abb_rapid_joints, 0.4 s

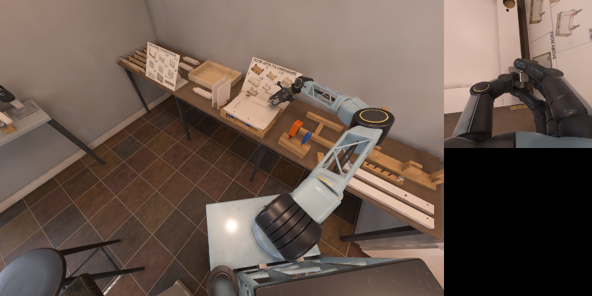R joints 61 84 71 71 120 -44 -133, 921 -330 124, 49 26 -83, 62 -78 12, 9, tips 0 -10 174, 30 0 176, 0 22 179, -30 -9 170. Torso joints 564. Base. Head -8 56. Camera 9 194 923, 56 -7 -83, -13 -99 0
MoveAbsJ [61.0,83.6,71.3,70.7,119.6,-43.8,-132.5], vmax, fine, tool0;
g_MoveTo 8.7;
Set_thumb [0.0,-9.7,174.2];
Set_index [30.3,0.2,176.0];
Set_middle [0.0,22.3,178.6];
Set_ring [-30.3,-8.7,170.3];
Set_torso [563.8];
Set_base [0.0,0.0,0.0];
Set_head [-7.6,55.9];

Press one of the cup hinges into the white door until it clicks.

MoveAbsJ [60.8,83.7,71.1,70.5,119.6,-44.2,-132.5], vmax, fine, tool0;
g_MoveTo 0.0;
Set_thumb [0.0,16.9,158.4];
Set_index [30.3,-10.3,169.6];
Set_middle [0.0,-3.0,170.5];
Set_ring [-30.3,-9.0,170.1];
Set_torso [562.9];
